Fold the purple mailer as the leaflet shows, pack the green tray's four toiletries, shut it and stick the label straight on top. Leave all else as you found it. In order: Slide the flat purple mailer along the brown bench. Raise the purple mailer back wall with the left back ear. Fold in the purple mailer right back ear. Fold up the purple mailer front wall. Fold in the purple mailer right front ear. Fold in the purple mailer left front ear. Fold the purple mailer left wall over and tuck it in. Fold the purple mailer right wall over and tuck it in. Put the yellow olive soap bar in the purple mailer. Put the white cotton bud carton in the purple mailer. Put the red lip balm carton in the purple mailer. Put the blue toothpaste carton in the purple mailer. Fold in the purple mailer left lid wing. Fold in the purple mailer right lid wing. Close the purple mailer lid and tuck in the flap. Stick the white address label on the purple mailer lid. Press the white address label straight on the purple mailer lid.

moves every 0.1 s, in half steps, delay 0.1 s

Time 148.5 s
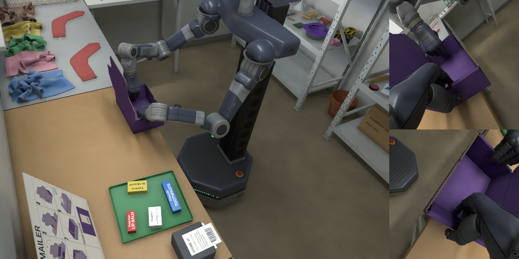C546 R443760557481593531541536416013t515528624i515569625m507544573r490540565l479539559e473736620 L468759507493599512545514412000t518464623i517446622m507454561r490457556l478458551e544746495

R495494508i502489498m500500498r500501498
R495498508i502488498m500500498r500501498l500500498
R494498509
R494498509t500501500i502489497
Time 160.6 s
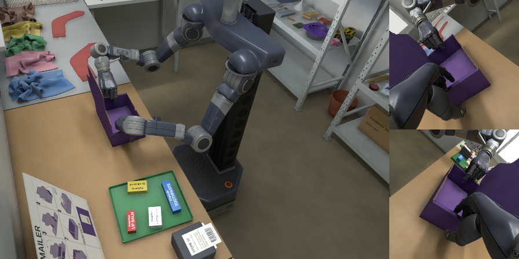C546 R422757539504599486544485411021t515521625i515572625m506543575r490540565l479539559e461743605 L448757485493599513545514412040t515491624i515415625m506458573r490460565l479460559e524745473

R502460499 L499462503499500498500m499496507
R494440513506504501500m500501500 L504440495499490498500m500498501l500501501
R489432531507512503500m500499495e472466519 L513432487499478498500m500501496
R477442553512520504500m501498494e471460550 L519446478498460497500m500502495
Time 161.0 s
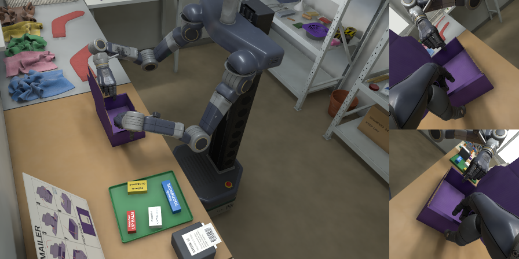C546 R420746541504599489540488409023t515521625i515572625m506545578r490540566l479539559e456739606 L448746483494599511552513415041t515491624i515415625m506455578r490460566l479461560e522743471

R467458570515526505500m500498496e473452572 L522468469496446493500m500501496
R466470568514526503500e482458567 L523484461496438493500
R473478554511520502500e490470540 L525490458496434493500
R487490528507512500500 L525494458497434492500
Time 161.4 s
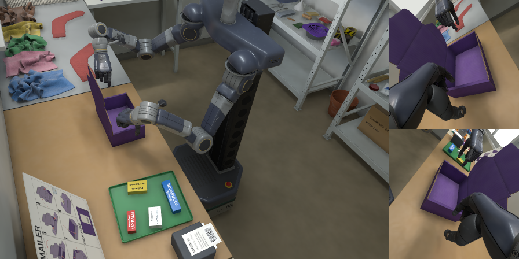C546 R413739555500600499524499403022t515521625i515572625m506543574r490540566l479539559e453731619 L453742475495600506584508446041t515491624i515415625m506456574r490460566l479461560e527747471

R498496508503504501500 L524494456497434492500
L522496452496432493500
L522498452497432495500
L519500452497434495500
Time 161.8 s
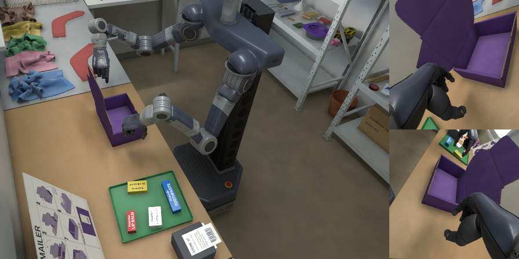C546 R412738557500600500522500402022t515521625i515572625m506543574r490540566l479539559e453730620 L457741466497600502599503488041t515491624i515415625m506456574r490460566l479461560e531750473

L516500451498434497500
L515502450498432497500
L514504448499432498500
L513504446499432498500
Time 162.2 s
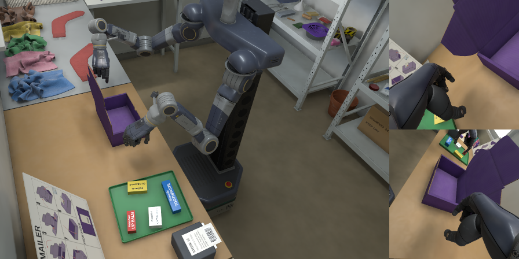C546 R412738556500600500522500402022t515521625i515572625m506543574r490540566l479539559e452730620 L461741455499600500592501538041t515491624i515415625m506456574r490460566l479461560e532750475

L512506445499432498500
L509506444500432500500
L509506444500434500500
L509506444499434498500
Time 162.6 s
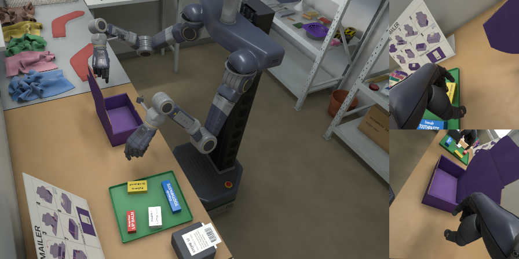C546 R412738556500600500522500402022t515521625i515572625m506543574r490540566l479539559e452730620 L463743441500600500556500583041t515491624i515415625m506456574r490460566l479461560e529749475

L510506446499432498500
L510506446498432501500e476480485
L510510446498434501500
L508516450500442500500
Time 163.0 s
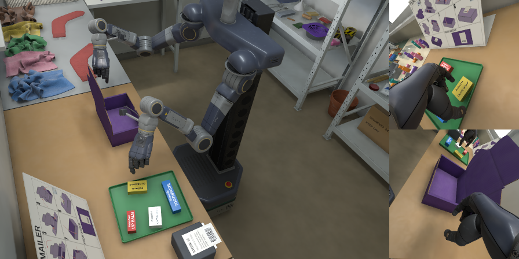C546 R412738556500600500522500402022t515521625i515572625m506543574r490540566l479539559e452730620 L464744431500600500515500599041t515491624i515415625m506456574r490460566l479461560e523745472

L501524458500454500500
L497536473500472500500
L493540486
L495526496498498501500
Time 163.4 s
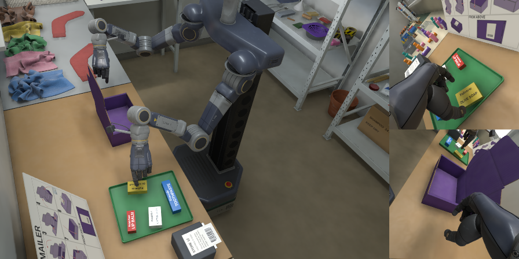C546 R412738556500600500522500402022t515521625i515572625m506543574r490540566l479539559e452730620 L464751423500600501486499599041t515491624i515415625m506456574r490460566l479461560e521744473

hold
hold
hold
L502500499
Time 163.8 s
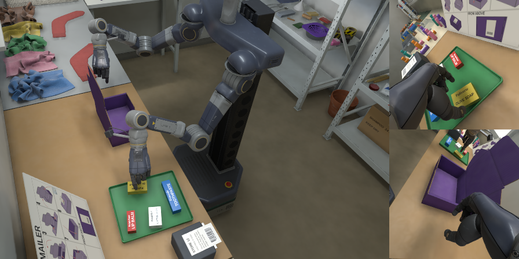C546 R412738556500600500522500402022t515521625i515572625m506543574r490540566l479539559e452730620 L463753422500600500485500599041t515491624i515415625m506456574r490460566l479461560e521744473

hold
R501498502
R502496503
hold
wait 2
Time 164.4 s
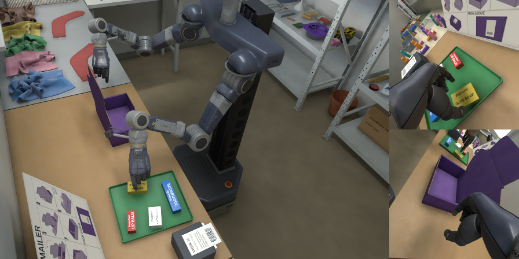C546 R412738557500600500522500402022t515521625i515572625m506543574r490540566l479539559e452730620 L463753422500600500485500599041t515491624i515415625m506456574r490460566l479461560e521744473

L503514501
L504532499
L504538499
L504534499
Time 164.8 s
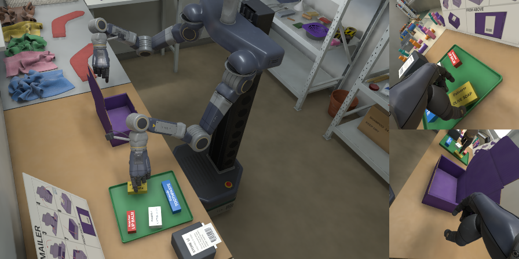C546 R412738557500600500522500402022t515521625i515572625m506543574r490540566l479539559e452730620 L464759422500600500485500599041t515491624i515415625m506456574r490460566l479461560e523746474

L503530501
L503528501
L501516502500500500500
hold
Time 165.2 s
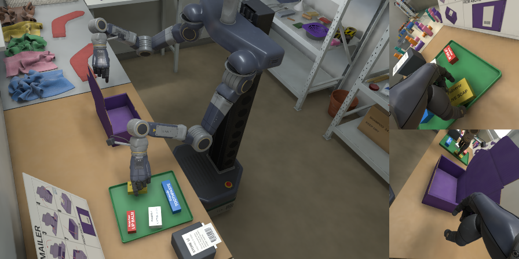C546 R412738557500600500522500402022t515521625i515572625m506543574r490540566l479539559e452730620 L464764422500600500485500599041t515491624i515415625m506456574r490460566l479461560e525748476

hold
Lt500501500
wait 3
L503498501
hold
hold
Lt500495500i500504500
Lt500494500i500505500
Li500505500
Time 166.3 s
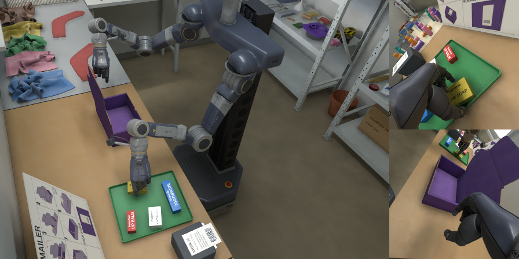C546 R412738557500600500522500402022t515521625i515572625m506543574r490540566l479539559e452730620 L464764422500600500485500599037t515490624i515418625m506456574r490460566l479461560e525748476

Lt500501500i500505500
Li500505500
Li500505500
Li500505500
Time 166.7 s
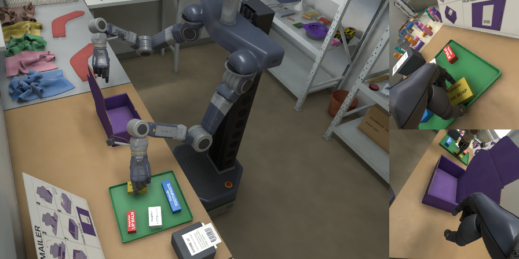C546 R412738557500600500522500402022t515521625i515572625m506543574r490540566l479539559e452730620 L464764422500600500485500599035t515490624i515424625m506456574r490460566l479461560e525748476

Li500505500
Li500505500
Lt500496500i500502499
Lt500491500i500506499m500500498r500500499l500499498
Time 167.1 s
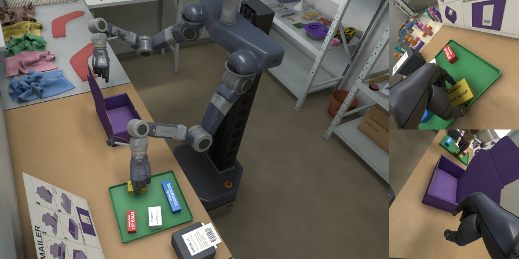C546 R412738557500600500522500402022t515521625i515572625m506543574r490540566l479539559e452730620 L464764422500600500485500599034t515490624i515427626m506456574r490460566l479461560e525748476

Lt501489500i501507499m500500497r500500497l501500497
Lm500500497l501500497
Lt501489499i501510498m500500497r500500497l501500497
Lt501488499i501512498m500500497r500500497
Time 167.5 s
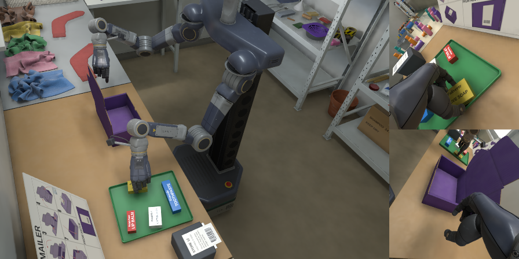C546 R412738557500600500522500402022t515521625i515572625m506543574r490540566l479539559e452730620 L464764422500600500485500599030t515487624i515428625m506456571r490460563l479461557e525748476

Lt501487499i501513498m500500497l500500498
Lm500500497r500500497l500500498
hold
Lm500500497r500499497l500499498
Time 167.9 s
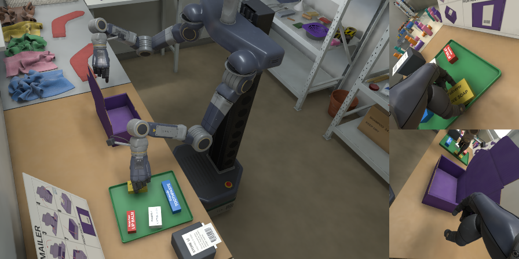C546 R412738557500600500522500402022t515521625i515572625m506543574r490540566l479539559e452730620 L464764422500600500485500599029t515487625i515429626m506456567r490460560l479461554e525748476

hold
L503496501m500500497l500499498
L503476501m500499498r499499499
L502454503500502500500
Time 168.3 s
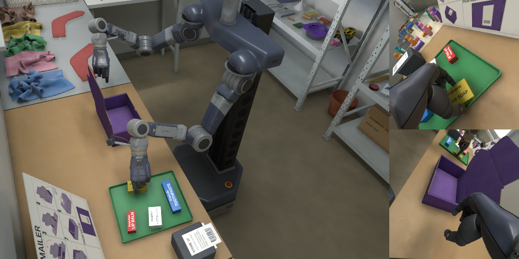C546 R412738557500600500522500402022t515521625i515572625m506543574r490540566l479539559e452730620 L464762422500600500485500599029t515487625i515429626m506456564r490459557l479460552e525748476

L502448518500512500500
L503454534500524500500m500500499r500499499l500499499
L504458550500538500500
L503460563500548500500
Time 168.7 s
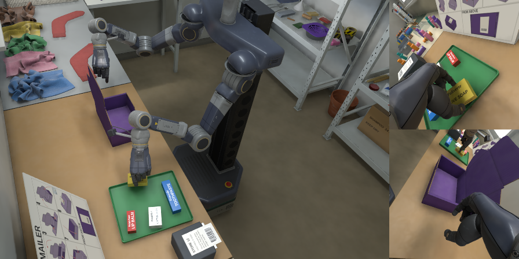C546 R412738557500600500522500402022t515521625i515572625m506543574r490540566l479539559e452730620 L464753428500600500498500600030t515487625i515429626m506455563r490458556l478459551e525748476

L504462572500554500500e519512504
L502464575500556500500
L498468578500556500500
L492474579502556499500
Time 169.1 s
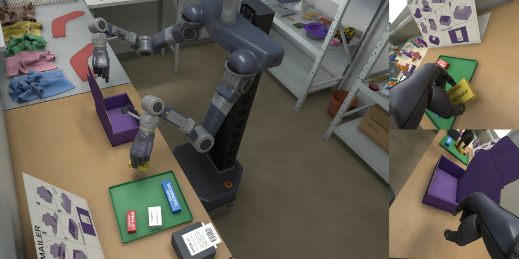C546 R412738557500600500522500402022t515521625i515572625m506543574r490540566l479539559e452730620 L464745443500600499538501592030t515487625i515429626m506455562r490458556l478459551e528750477

L484480582502556499500
L478484586501556502500
L472490592501556502500
L465494597502552499500
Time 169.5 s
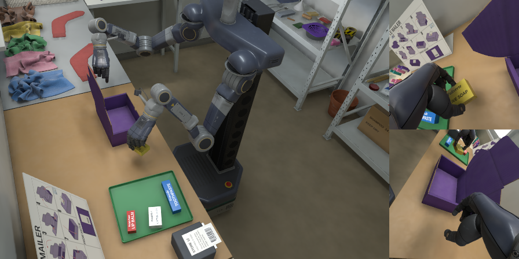C546 R412738557500600500522500402022t515521625i515572625m506543574r490540566l479539559e452730620 L459741464500600499577501564030t515487625i515429626m506455562r490458556l478459551e527751480

L456496598502538499500
L448498599501524502500
L443500599501512502500
L440500599e452476522
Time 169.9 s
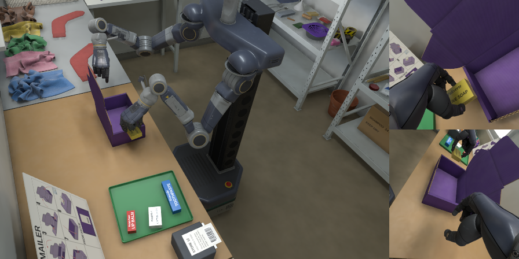C546 R412738557500600500522500402022t515521625i515572625m506543574r490540566l479539559e452730620 L447741486500600500588500547030t515487625i515429626m506455562r490458556l478459551e520748484

L441502596
L440502594
L441502593
L444502589t500488499r500499500
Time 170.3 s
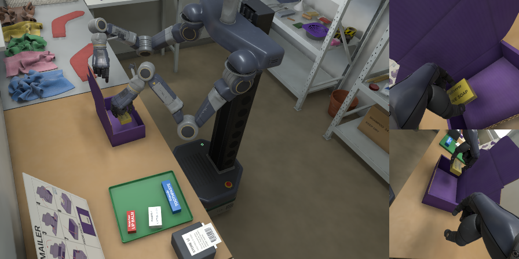C546 R412738557500600500522500402022t515521625i515572625m506543574r490540566l479539559e452730620 L435742505500600500588500547030t515487625i515429626m506455562r490458556l478459551e509742491

L455512574
L468528557
L482552531
L493568512
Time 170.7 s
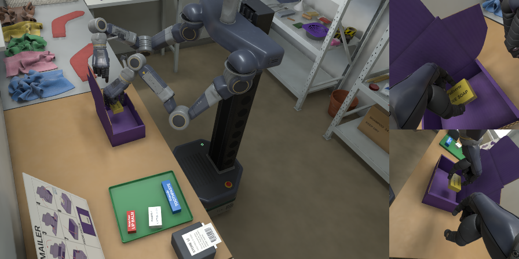C546 R412738557500600500522500402022t515521625i515572625m506543574r490540566l479539559e452730620 L425749520500600500588500547030t515487625i515429626m506455562r490457556l478459551e505740498

L501568502
L503556501
L503544498
L503534498
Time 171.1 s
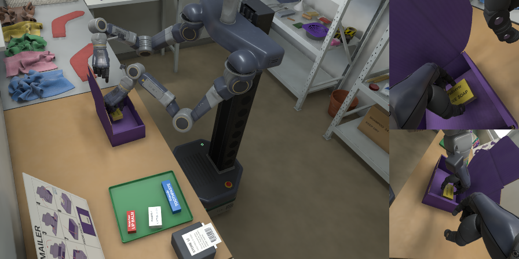C546 R412738557500600500522500402022t515521625i515572625m506543574r490540566l479539559e452730620 L425762521500600500588500547030t514487625i515429626m506455562r490457556l478459551e510745498

L502518499
hold
hold
L504500499t500490499i501509498
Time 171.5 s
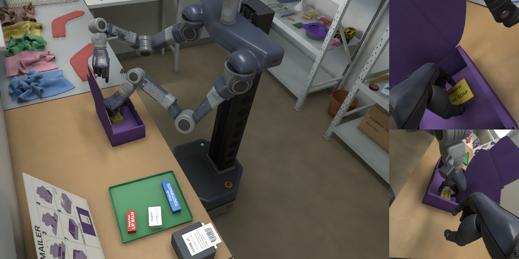C546 R412738557500600500522500402022t515521625i515572625m506543574r490540566l479539559e452730620 L425764521500600500588500547030t514487625i515429626m506455562r490457556l478459551e511746498

Lt500497500i500503500
Lt500501500i500499500
Lt500502500i500498500
Lt500503500i500497500
Lt500504500i500496500
L502498499t500505500i500490500m500501505r500502503l500501504
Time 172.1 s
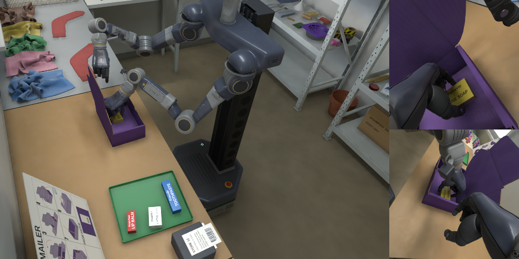C546 R412738557500600500522500402022t515521625i515572625m506543574r490540566l479539559e452730620 L425764521500600500588500547035t514490625i515425626m506455562r490457556l478459551e512746498

Lt500501500m500501506r500501503l500501503
Lt500498500m500499507r500502506l501502505
Li500499500m500500506l500500503
Lm500500505r500500502l500500503
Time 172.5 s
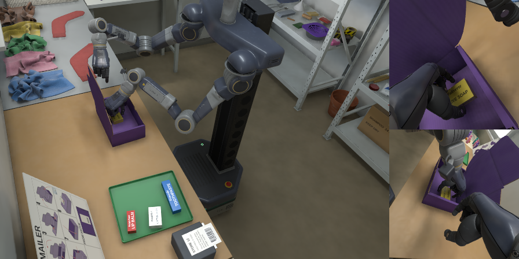C546 R412738557500600500522500402022t515521625i515572625m506543574r490540566l479539559e452730620 L425764521500600500588500547040t514491625i515416626m506456570r490459562l478460556e512746498

Lr500500502l500500503
Lm500500502r500500502l501500502
hold
Lr500500502l501500501
hold
Ll500501501
hold
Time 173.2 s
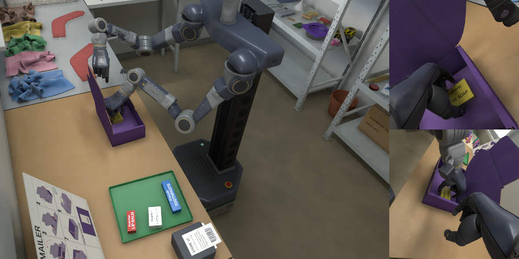C546 R412738557500600500522500402022t515521625i515572625m506543574r490540566l479539559e452730620 L425764521500600500588500547039t514490625i515417626m506456574r490459566l478461560e512746498

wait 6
L502494499
L502474499
L503450501e477478494
L504426499
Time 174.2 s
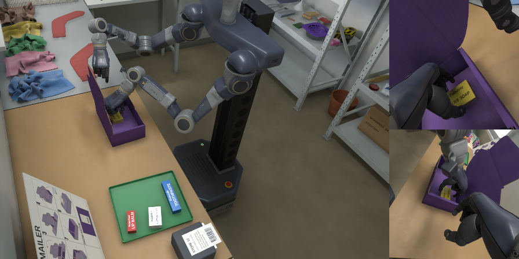C546 R412738557500600500522500402022t515521625i515572625m506543574r490540566l479539559e452730620 L425759521500600500588500547039t514490625i515417626m506456574r490459566l478461560e509744498

L506414494
L514424481500502500500
L523444466
L539468439500504500500
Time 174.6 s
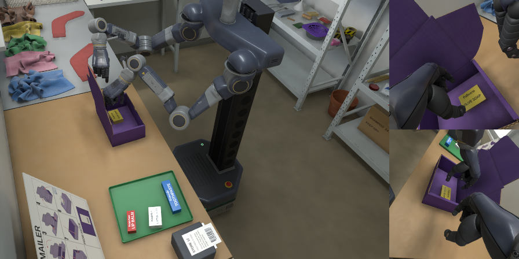C546 R412738557500600500522500402022t515521625i515572625m506543574r490540566l479539559e452730620 L428743517500600500589500546039t514490625i515417626m506456574r490459566l478461560e505739496

L552486418500506500500
L565494398500508500500
L570494385500508500500
L575494381499508498500
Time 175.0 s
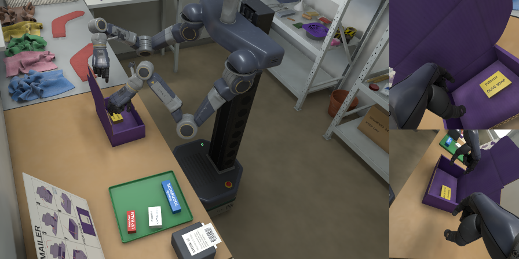C546 R412738557500600500522500402022t515521625i515572625m506543574r490540566l479539559e452730620 L440741496499600500591501541039t514490625i515417626m506456574r490459566l478461560e515746486

L575494381499508498500e556520454
L573494381502510499500
L570496377502510499500
L565500376499510498500
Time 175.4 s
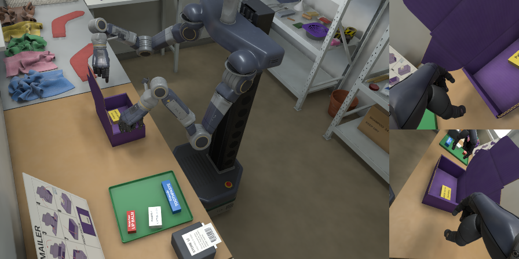C546 R412738557500600500522500402022t515521625i515572625m506543574r490540566l479539559e452730620 L456740469500600501594500535039t514490625i515417626m506456574r490459566l478461560e528750478

L561502374499510498500
L554506371500510500500
L551508369498510501500
L549508370498510501500
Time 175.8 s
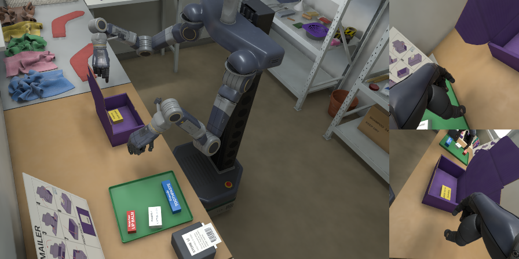C546 R412738557500600500522500402022t515521625i515572625m506543574r490540566l479539559e452730620 L469742438500600500596500526039t514490625i515417626m506456574r490459566l478461560e535750470

L549508370500512500500
L549508370500512500500
L549508370497510499500
L546508377497510499500
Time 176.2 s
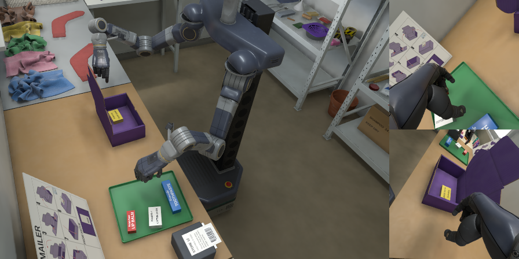C546 R412738557500600500522500402022t515521625i515572625m506543574r490540566l479539559e452730620 L480744409500600500598500518039t514490625i515417626m506456574r490459566l478461560e539743459

L542510389498510501500
L530516414498508501500
L517526439
L503536465
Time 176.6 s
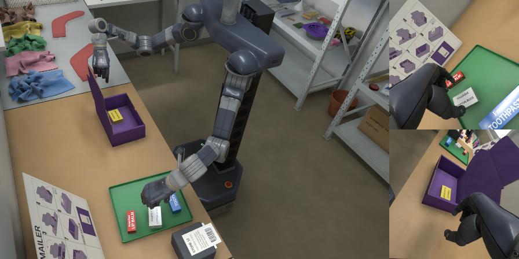C546 R412738557500600500522500402022t515521625i515572625m506543574r490540566l479539559e452730620 L485749391500600500599500513039t514490625i515417626m506456574r490459566l478461560e541735451

L495538484
L493526497
hold
L501498504500502500500
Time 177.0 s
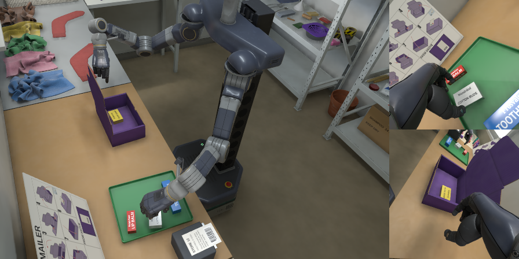C546 R412738557500600500522500402022t515521625i515572625m506543574r490540566l479539559e452730620 L484753390500600500599500514039t514490625i515417626m506456574r490459566l478461560e541736451

hold
L501498502
L501502502t501498500i500502500
L501514504t501497500
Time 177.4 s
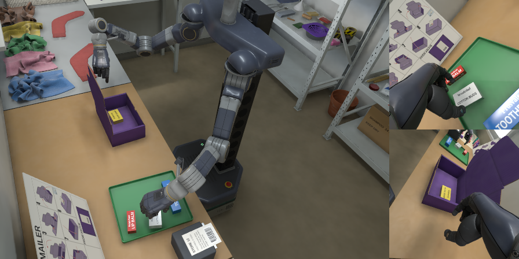C546 R412738557500600500522500402022t515521625i515572625m506543574r490540566l479539559e452730620 L484754390500600500599500513038t514490625i515417626m506456574r490459566l478461560e541736451

L500528507t500498500
L500536507t500497500i500502500
L501534504t501493499i501507499m500500498r500500498l501500498
L502530503t500501500i500500499m500501500r500501501l501500500
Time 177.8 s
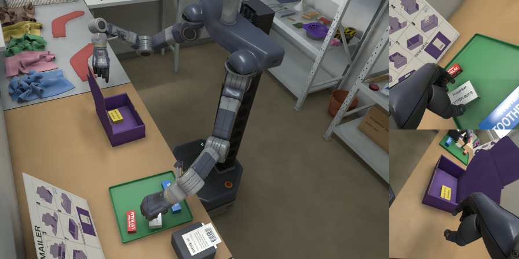C546 R412738557500600500522500402022t515521625i515572625m506543574r490540566l479539559e452730620 L484761391500600500599500513029t515484624i515423625m506456573r490459565l479461559e542739454

L501526502m500500501
L501516502m500500501l500500501
Li500498500
hold
